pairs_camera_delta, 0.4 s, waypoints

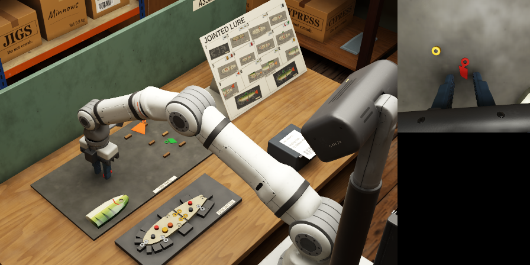R -290 119 1817, 1 75 66, 82 37 -43, 29. Base. Camera 1312, 0 -75 -66

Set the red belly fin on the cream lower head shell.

position x=+0 y=+6 z=+6 rotation rx=-0.3 ry=+0.1 rz=+0.1 grip=-19 | base forward=+0 left=+0 turn_left=+0.0
